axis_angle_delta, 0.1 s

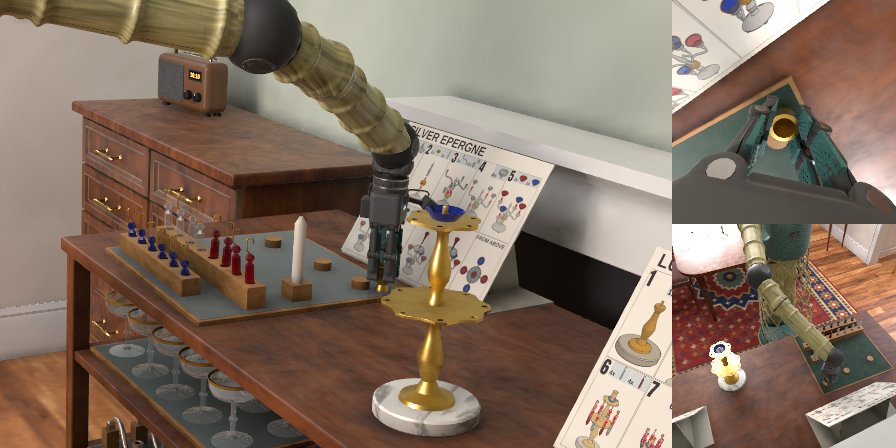R 953 -99 52, 0 0 -100, -69 -73 1, 26. Base. Camera -111 -1728 657, 49 83 -26, 87 -49 7

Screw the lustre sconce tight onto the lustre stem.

position: -0.1 -0.2 0.8; rotation: 0.29 -0.15 0.95 0.8; gripper: 0.0
base: 0.0 0.0 0.0
